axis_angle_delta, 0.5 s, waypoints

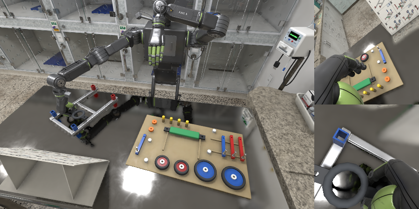R 596 -462 33, -42 30 -86, 74 -45 -51, 0, tips 15 41 122, 23 53 124, 6 51 122, -10 43 55, -22 42 51. L 426 -19 337, 0 0 -100, -100 0 0, 96, tips 15 12 123, 21 -106 124, 4 -106 125, -13 -107 122, -28 -104 102. Base. Camera 1170 110 725, -72 -10 -69, -15 99 1

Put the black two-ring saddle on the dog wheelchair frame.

right position: -0.2 0.0 0.1; rotation: 0.35 0.64 -0.69 1.2; thumb: 0.5 1.1 -0.4; index: -0.2 -1.0 -0.3; middle: 0.0 -0.4 -0.2; ring: 0.0 0.0 0.0; little: 0.0 0.0 0.0
left position: 0.0 0.0 0.0
base: 0.0 0.0 0.0
